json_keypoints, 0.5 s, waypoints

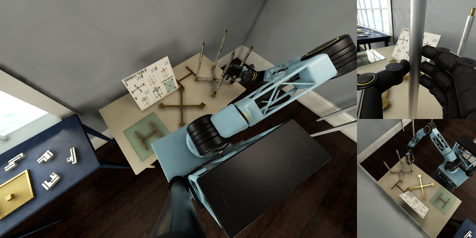R 402 -450 947, 58 81 -1, 81 -58 0, 15, tips 0 -23 174, 30 16 178, 0 16 177, -30 16 177. Base. Camera -7 174 1615, 36 -20 -91, -48 -88 0
{"arm": {"points": [332.5, -547.9, 948.3, 388.1, -440.1, 947.4, 416.6, -460.6, 947.4], "thumb": [0.0, -22.6, 174.5], "index": [30.3, 15.8, 177.8], "middle": [0.0, 15.8, 177.0], "ring": [-30.3, 15.7, 177.3]}, "base": [0.0, 0.0, 0.000]}

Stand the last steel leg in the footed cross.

{"arm": {"points": [334.7, -547.8, 928.2, 396.1, -444.2, 927.4, 412.8, -456.2, 927.5], "thumb": [0.0, 4.9, 161.3], "index": [30.3, -0.1, 171.6], "middle": [0.0, 2.2, 171.8], "ring": [-30.3, 0.8, 171.3]}}
